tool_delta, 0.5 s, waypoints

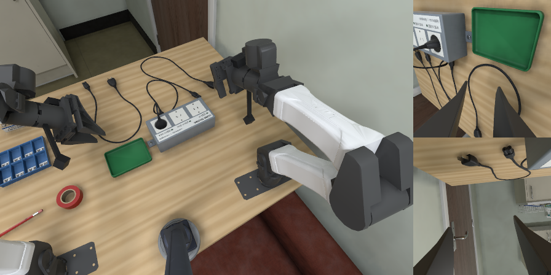R 61 501 517, -46 42 78, -84 9 -54, 75. L -297 522 326, 52 77 37, -76 61 -21, 36. Camera 631, 0 85 53, 100 0 0

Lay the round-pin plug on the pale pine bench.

L497448542503502587500
